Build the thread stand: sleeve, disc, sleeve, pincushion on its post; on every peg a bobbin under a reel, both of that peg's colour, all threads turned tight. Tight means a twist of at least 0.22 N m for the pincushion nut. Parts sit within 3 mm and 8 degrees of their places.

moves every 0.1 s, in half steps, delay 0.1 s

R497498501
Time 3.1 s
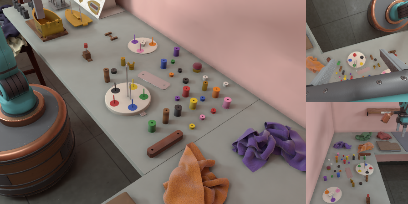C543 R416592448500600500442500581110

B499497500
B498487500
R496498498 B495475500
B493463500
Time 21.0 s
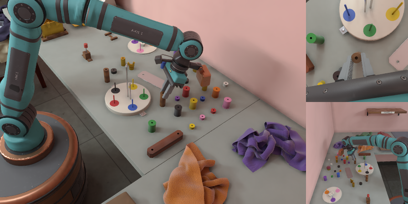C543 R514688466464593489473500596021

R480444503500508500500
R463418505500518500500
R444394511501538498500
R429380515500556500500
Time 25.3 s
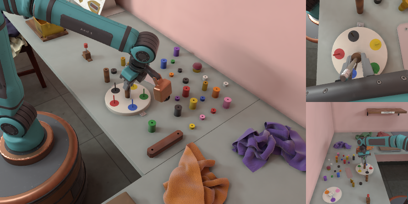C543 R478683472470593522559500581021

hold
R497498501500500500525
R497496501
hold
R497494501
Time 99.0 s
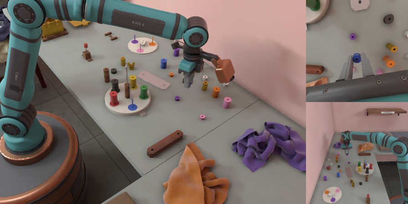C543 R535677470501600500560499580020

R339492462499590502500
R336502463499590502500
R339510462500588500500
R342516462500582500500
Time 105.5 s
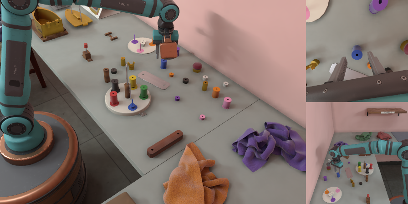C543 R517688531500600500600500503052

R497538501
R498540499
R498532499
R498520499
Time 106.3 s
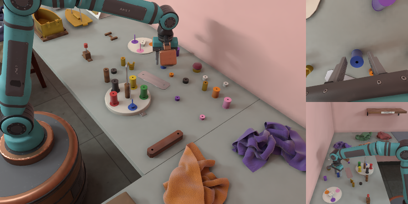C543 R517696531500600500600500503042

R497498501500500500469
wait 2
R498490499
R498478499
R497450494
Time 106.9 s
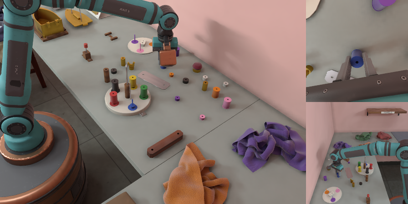C543 R517696531500600500600500503028

R494420486
R489400465
R486392436
R479406403
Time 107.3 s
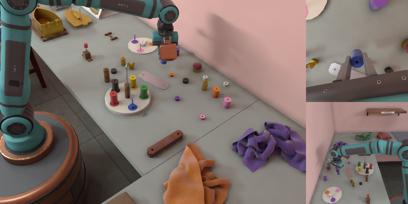C543 R516686529500600500600500503028

R473426375
R466452355
R460468345
R449478344
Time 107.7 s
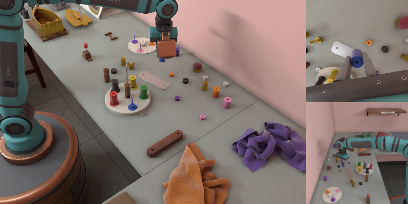C543 R513673511500600501600500503028

R439480346
R426482353
R415482358
R406488365
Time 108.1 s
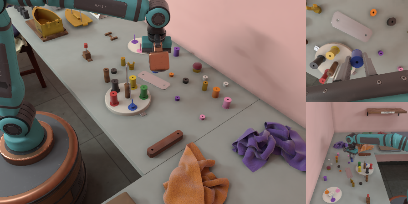C543 R504670486500600501600500503028

R402498369
R410516387
R426538409
R449548439
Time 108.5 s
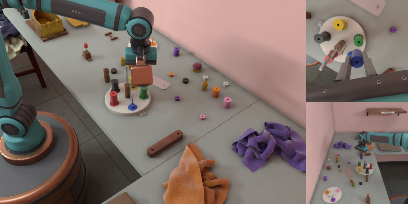C543 R490670465500600501600500503028

R469548465
R484534483
hold
hold
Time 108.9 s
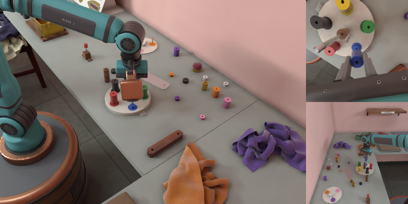C543 R484677457500600500600500503028

R496500500
hold
R497498501
hold
R497500501
R496504503
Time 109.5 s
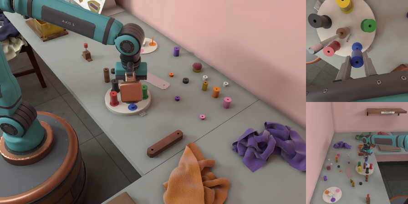C543 R483678457500600500600500503028

R496506503
R497508501
R497508501
R497512501
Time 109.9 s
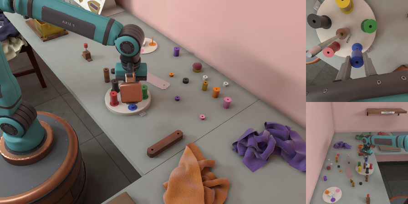C543 R483680457500600500600500503028

R497518501
R497526501
R497534501
R497536501
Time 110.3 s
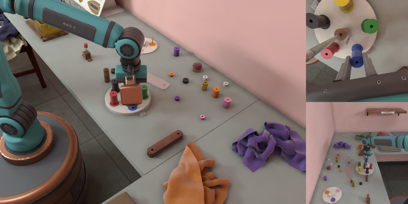C543 R483683457500600500600500503028

R497530501
R497522501
hold
hold
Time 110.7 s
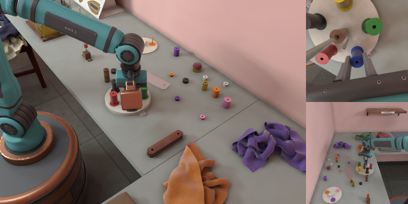C543 R483688457500600500600500503028

hold
hold
R497498501500500500524
R497496501
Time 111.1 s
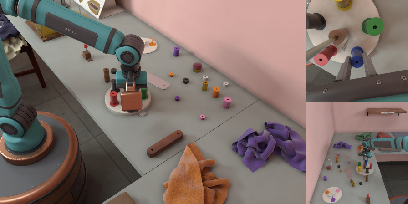C543 R483689457500600500600500503030

hold
R498494499
R498484499
R498468499
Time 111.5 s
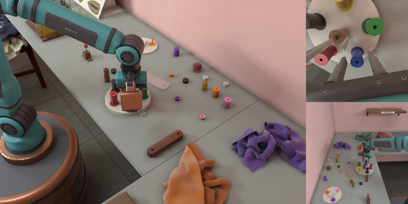C543 R483688457500600500600500503052

R497434501
R496406503500500500494
R492394516
R485400533
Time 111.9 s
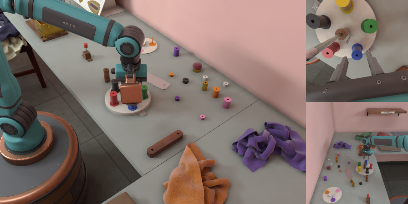C543 R483678457500600500600500503046

R473426565498502499500
R466456595496504500500
R469482626494506499500
R481498648493508501500
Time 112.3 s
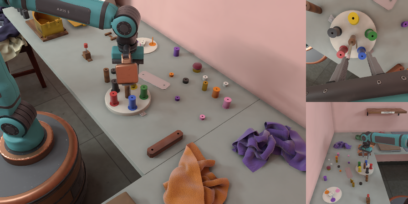C543 R480667468500600498600500502046

R495508660493508501500
R504512665491510500500
R509514667491510500500
R513514668491510500500
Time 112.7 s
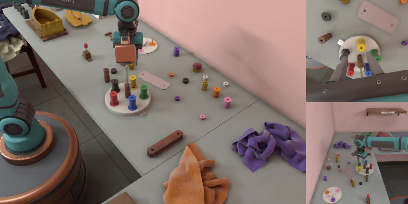C543 R479668493500600493600500497046

R518514668491510500500
R520514667493510501500
R522514668492510503500
R522514668492510503500
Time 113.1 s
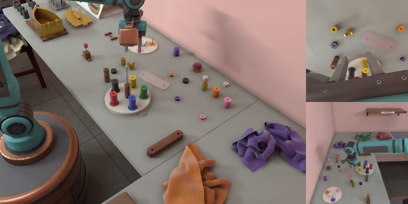C543 R482671519499599487600500491046

R524516669490510502500
R523518666490510502500
R526524665490510502500
R525530662492510503500
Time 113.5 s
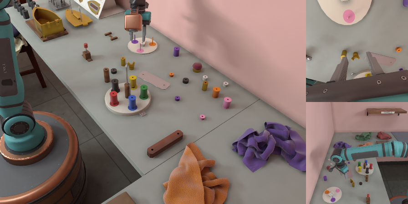C543 R486673546497598481599500485046

R525544658493510501500
R522558647495508502500
R516572619
R512578588499504502500
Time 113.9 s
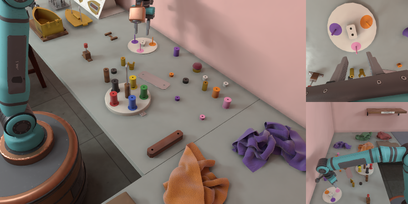C543 R490680571496597477598500480046

R508568554500502500500
R504552527
R501530512
R499514502
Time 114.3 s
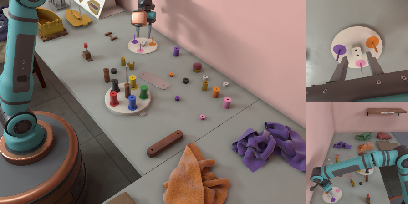C543 R491691580495597476598500479046

hold
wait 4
R501498498
hold
hold
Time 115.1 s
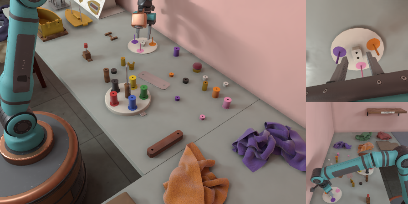C543 R491693580495597476598500479046

R499498497
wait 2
R499504497
R498512499
R498524499
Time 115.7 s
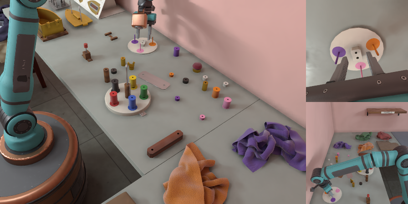C543 R491693580495597476598500479046

R498530499
R498528499
R499520497
hold
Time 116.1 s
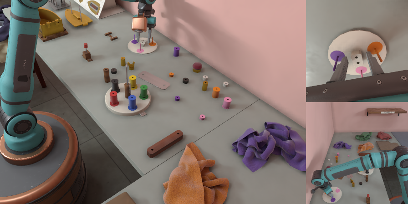C543 R491698580495597476598500479046

R498502499500500500460
R498500499500500500460
R498500499500500500464
hold
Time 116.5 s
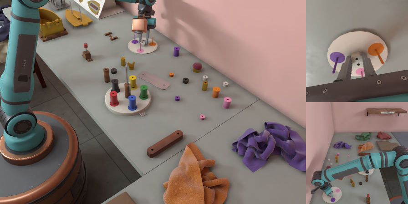C543 R491699580495597476598500479026

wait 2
R498498499
R498486499
R498470495500498500500
R497440480500488500500
R496414460500476500500
R495398432500448500500
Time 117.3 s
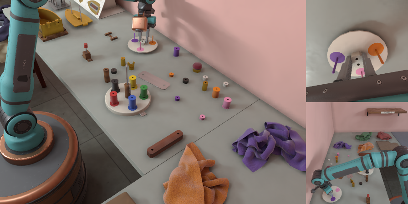C543 R491695579495597476598500481026

R494396409500422500500
R495408398500400500500
R495422398499390497500
R496434401499386497500
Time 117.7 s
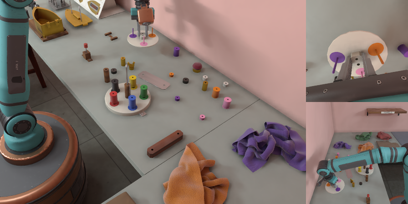C543 R491680567504597477598501517026

R495442402499384497500
R495446402499382497500
R494450404499382497500
R493452406499384497500
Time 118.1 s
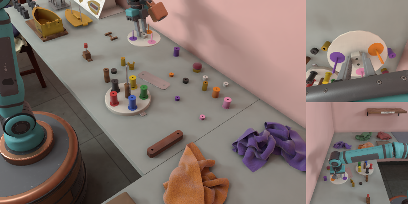C543 R490670551517597484568500573026

R490454407498386499500
R490456409498388499500
R489458410499390497500
R488458412501392498500
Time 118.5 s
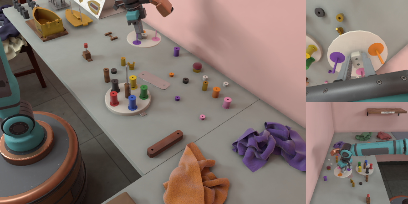C543 R489663536523597497511500599026

R488456412501394498500
R486456411500392500500
R486456411500390500500
R483456407500388500500
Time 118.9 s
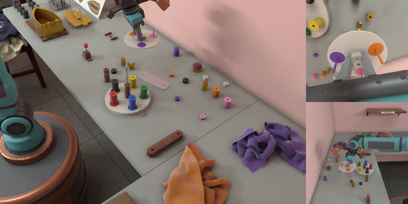C543 R488657522521597512453500588026

R482456405500386500500
R483456400500384500500
R481456399500382500500
R481458395500382500500
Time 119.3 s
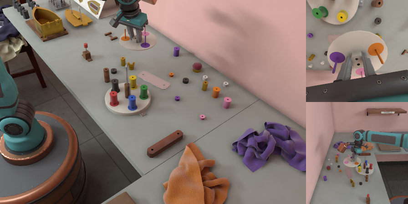C543 R485651507511597522410500543026

R481462390499382502500
R480468383497386501500
R480478374497396501500
R479496376499414502500
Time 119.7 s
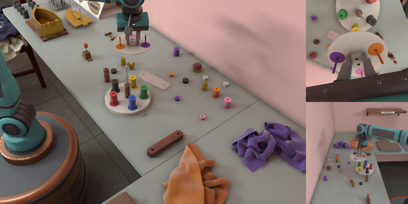C543 R483645490496597524402501479026

R484520394499438502500
R487538425499460502500
R491542457
R495534479497490501500
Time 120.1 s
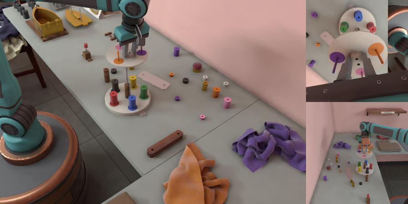C543 R480646472487597521418501442026

hold
R497508496
hold
hold
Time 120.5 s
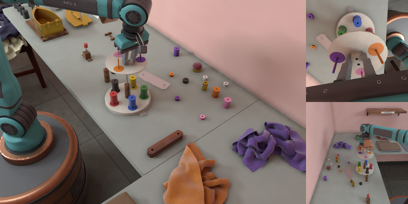C543 R480651469485597519421500439026

hold
hold
hold
R496496503
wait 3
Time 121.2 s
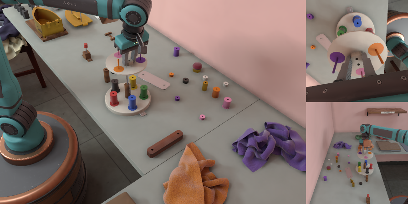C543 R480651470485597519421500439026

hold
R496500500500498500500
R496502500
R497506501
R497508501
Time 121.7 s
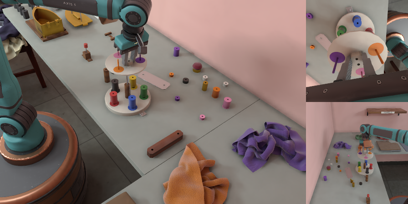C543 R480652470485597519421500438026

R497510501
R497514501
R497528501
R497546501
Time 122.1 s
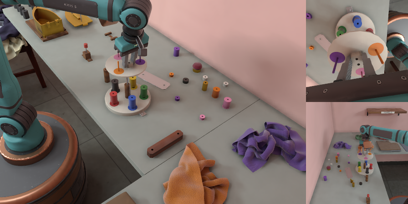C543 R480654470485597519421500438026

R497564501
R497572501
R497570501
R497560501
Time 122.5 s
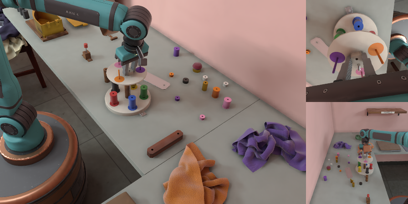C543 R480664470485597519421500438026

R497546501
R496534500
R496530498
R498530499
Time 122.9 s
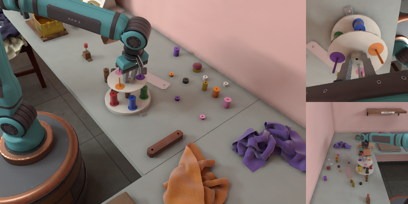C543 R480673470485597519421500438026

R497528501
R497522501
hold
hold
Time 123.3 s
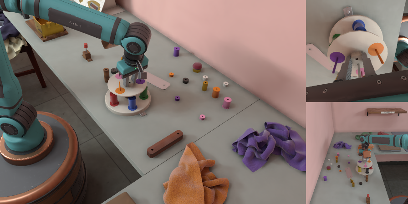C543 R480677470485597519421500438026

hold
hold
R497498501500500500520
R497496501
hold
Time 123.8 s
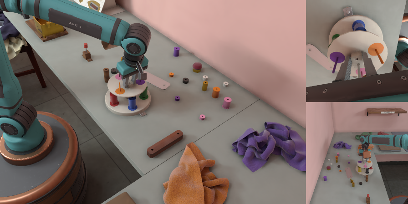C543 R480678470485597519421500438040

R497494501
R497486501
R498472499500502500496
R504446497498506499500
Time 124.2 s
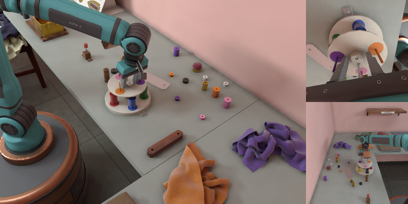C543 R480677470485597519421500438046

R512426495496512498500
R528428490495520497500
R547446484495530497500
R573484477491546495500
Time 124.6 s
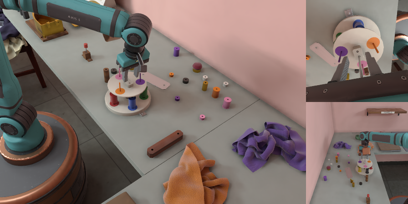C543 R482668469487597518418500443042

R595518473489560494500
R612544480486572493500
R619560493483578493500
R621566510482582495500
